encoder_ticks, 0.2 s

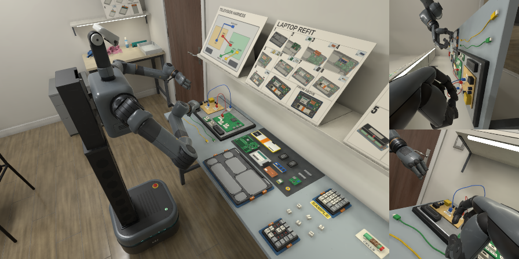R joints 31 51 -66 129 -4 -50 81, 481 25 98, 23 37 -90, 88 32 36, 10, tips 17 28 108, 26 65 109, 6 44 75, -13 40 66. L joints 26 77 -47 82 -20 50 24, 603 297 114, 70 -32 -64, 26 95 -19, 0, tips 15 -43 107, 24 -50 109, 6 -44 72, -13 -40 64. Torso joints 630. Base. Camera -11 -1042 877, 33 71 -62, 89 -46 -6
2400,2626,1292,3510,2006,1476,2964,10,17,28,108,26,65,109,6,44,75,-13,40,66,2345,2919,1512,2978,1819,2620,2326,0,15,-43,107,24,-50,109,6,-44,72,-13,-40,64,630,0,0,2048

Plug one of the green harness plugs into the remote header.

2421,2532,1275,3487,2017,1356,3020,10,17,28,107,26,65,109,6,44,75,-13,40,67,2345,2919,1512,2979,1820,2621,2326,0,19,-54,101,23,-40,101,6,-44,69,-13,-40,61,629,0,0,2048
